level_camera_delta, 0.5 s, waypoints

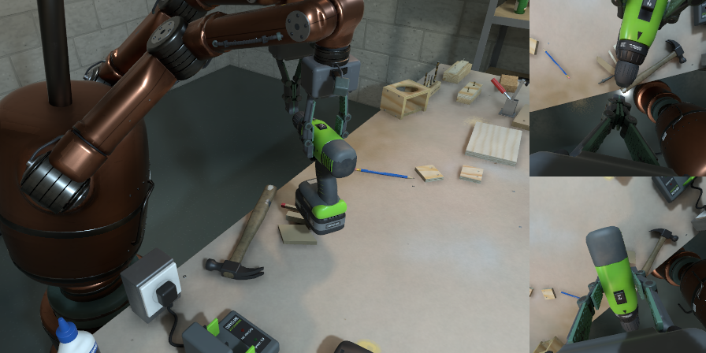R 110 453 753, -2 100 4, -94 0 -35, 56. L 53 439 904, 0 100 0, -94 0 -35, 0. Camera 722, -1 58 81, 100 2 0

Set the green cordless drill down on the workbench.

R522496455500500500491 L504525517498452498518
